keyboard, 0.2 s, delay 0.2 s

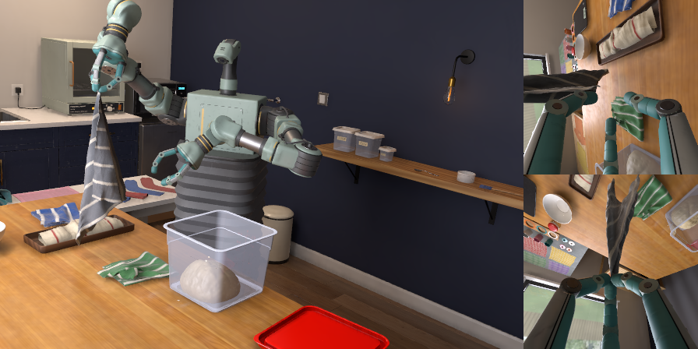R -436 176 1471, -17 87 -46, 79 -16 -59, 0, tips 0 -9 145, 7 5 144, -3 1 142. L -271 452 1589, -71 64 -28, 20 57 79, 45, tips 0 30 147, 26 -15 147, -26 -15 147. Base. Camera 1579, 2 25 97, 100 -9 0

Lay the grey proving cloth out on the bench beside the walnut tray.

L> a18 f7 s6 k3 e1 j1 x1
